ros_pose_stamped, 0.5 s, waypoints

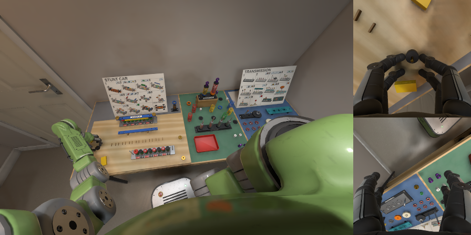R 112 -565 178, 0 0 -100, 68 73 0, 126, tips 18 -74 147, 18 74 147, -18 74 147, -18 -74 147. L 519 422 24, 0 -1 -100, -55 84 0, 27, tips 19 21 147, 18 -22 147, -18 -23 146, -18 22 147. Base. Camera 99 -21 789, 52 -16 -84, -29 -96 0
right_pose: {position: {x: 0.1117, y: -0.5649, z: 0.1780}, orientation: {x: 0.367, y: 0.930, z: -0.001, w: 0.000}}
right_gripper: {position: 0.1261}
right_thumb: {thumb_x: 0.0184, thumb_y: -0.0738, thumb_z: 0.1467}
right_index: {index_x: 0.0184, index_y: 0.0736, index_z: 0.1467}
right_middle: {middle_x: -0.0184, middle_y: 0.0736, middle_z: 0.1467}
right_ring: {ring_x: -0.0184, ring_y: -0.0737, ring_z: 0.1467}
left_pose: {position: {x: 0.5188, y: 0.4224, z: 0.0241}, orientation: {x: 0.285, y: -0.958, z: 0.003, w: 0.000}}
left_gripper: {position: 0.0270}
left_thumb: {thumb_x: 0.0187, thumb_y: 0.0211, thumb_z: 0.1471}
left_index: {index_x: 0.0184, index_y: -0.0218, index_z: 0.1469}
left_middle: {middle_x: -0.0184, middle_y: -0.0232, middle_z: 0.1465}
left_ring: {ring_x: -0.0184, ring_y: 0.0224, ring_z: 0.1466}
base: {forward: 0.0000, left: 0.0000, turn_left: 0.000}

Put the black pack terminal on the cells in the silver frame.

right_pose: {position: {x: 0.1119, y: -0.5647, z: 0.1781}, orientation: {x: 0.367, y: 0.930, z: 0.000, w: 0.000}}
left_pose: {position: {x: 0.5188, y: 0.4223, z: 0.0235}, orientation: {x: 0.285, y: -0.958, z: 0.002, w: 0.000}}
left_gripper: {position: 0.0065}
left_thumb: {thumb_x: 0.0187, thumb_y: 0.0017, thumb_z: 0.1393}
left_index: {index_x: 0.0184, index_y: 0.0046, index_z: 0.1361}
left_middle: {middle_x: -0.0184, middle_y: 0.0020, middle_z: 0.1372}
left_ring: {ring_x: -0.0184, ring_y: -0.0023, ring_z: 0.1363}
base: {forward: 0.0000, left: 0.0001, turn_left: 0.000}
